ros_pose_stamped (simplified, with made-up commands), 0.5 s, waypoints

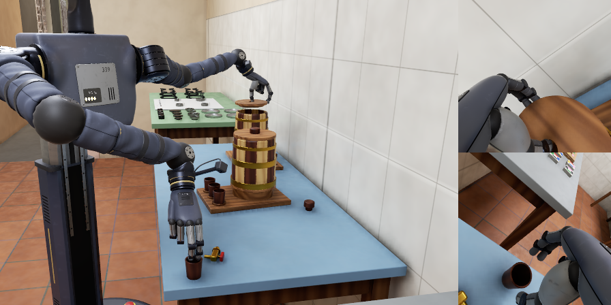R 516 -23 77, 0 0 -100, 81 -59 0, 56, tips 15 11 124, 24 82 125, 6 82 125, -10 40 66, -21 39 60. L 33 878 280, 2 -1 -100, -57 -82 0, 54, tips 15 -12 125, 24 -81 126, 7 -81 125, -10 -43 56, -22 -42 51. Base. Camera 1146 -629 559, -63 73 -27, 76 66 2
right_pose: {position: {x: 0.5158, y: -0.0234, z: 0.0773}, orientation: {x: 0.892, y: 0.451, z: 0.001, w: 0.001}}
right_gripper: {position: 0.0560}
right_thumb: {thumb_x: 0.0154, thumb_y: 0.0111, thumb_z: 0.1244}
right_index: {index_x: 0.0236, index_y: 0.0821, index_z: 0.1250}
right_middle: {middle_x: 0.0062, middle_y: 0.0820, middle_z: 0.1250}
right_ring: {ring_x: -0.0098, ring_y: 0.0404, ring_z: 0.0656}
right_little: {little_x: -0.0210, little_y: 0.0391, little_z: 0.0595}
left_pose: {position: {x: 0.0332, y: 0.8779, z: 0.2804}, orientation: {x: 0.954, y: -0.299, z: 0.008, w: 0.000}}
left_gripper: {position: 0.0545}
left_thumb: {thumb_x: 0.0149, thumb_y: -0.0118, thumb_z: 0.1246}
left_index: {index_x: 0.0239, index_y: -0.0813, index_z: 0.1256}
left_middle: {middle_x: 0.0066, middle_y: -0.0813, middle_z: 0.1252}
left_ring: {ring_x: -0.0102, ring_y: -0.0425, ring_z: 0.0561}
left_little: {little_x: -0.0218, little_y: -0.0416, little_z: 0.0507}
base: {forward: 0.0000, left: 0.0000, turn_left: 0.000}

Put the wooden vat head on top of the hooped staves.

right_pose: {position: {x: 0.5160, y: -0.0239, z: 0.0772}, orientation: {x: 0.892, y: 0.451, z: 0.001, w: 0.001}}
right_index: {index_x: 0.0235, index_y: 0.0816, index_z: 0.1250}
right_middle: {middle_x: 0.0064, middle_y: 0.0818, middle_z: 0.1256}
right_ring: {ring_x: -0.0099, ring_y: 0.0404, ring_z: 0.0656}
right_little: {little_x: -0.0214, little_y: 0.0391, little_z: 0.0589}
left_pose: {position: {x: 0.0283, y: 0.8846, z: 0.2708}, orientation: {x: 0.955, y: -0.296, z: 0.004, w: -0.002}}
left_gripper: {position: 0.0398}
left_thumb: {thumb_x: 0.0161, thumb_y: -0.0347, thumb_z: 0.1213}
left_index: {index_x: 0.0228, index_y: -0.0701, index_z: 0.1246}
left_middle: {middle_x: 0.0064, middle_y: -0.0701, middle_z: 0.1232}
left_ring: {ring_x: -0.0106, ring_y: -0.0420, ring_z: 0.0559}
left_little: {little_x: -0.0214, little_y: -0.0416, little_z: 0.0506}
